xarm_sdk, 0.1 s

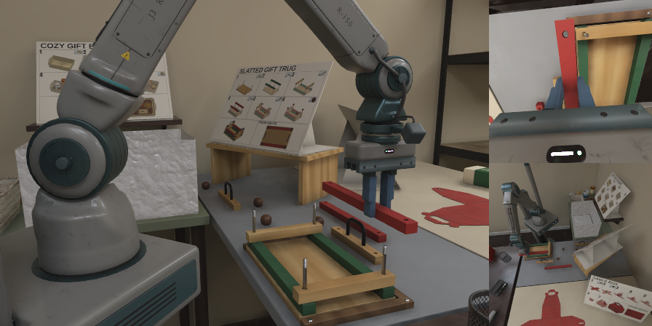R 365 -373 133, 0 -1 -100, -72 70 0, 21. Base. Camera -311 -479 350, 86 47 -20, 48 -88 -2
arm.set_servo_cartesian([365.1, -372.7, 133.1, -179.8, -0.3, -134.1])
arm.set_gripper_position(162)
base.move(0.0, 0.0, 0.0)

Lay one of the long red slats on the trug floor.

arm.set_servo_cartesian([360.4, -366.3, 131.0, -179.8, -0.3, -134.1])
arm.set_gripper_position(3)
